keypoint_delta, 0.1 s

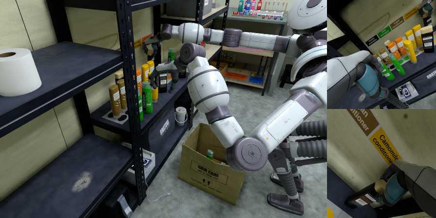R -107 555 1634, -6 92 39, -91 -22 36, 33, tips 21 28 153, 30 80 154, 6 82 154. L -1 494 938, -13 99 7, 87 15 -46, 60, tips 21 -17 153, 30 -98 154, 6 -98 154. Base. Camera 1339, 0 55 83, 100 0 0

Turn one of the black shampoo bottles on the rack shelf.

R500494499486497506515503494t503532490i499479492m500489496 L500500500504501498496499502t500500500m500500500
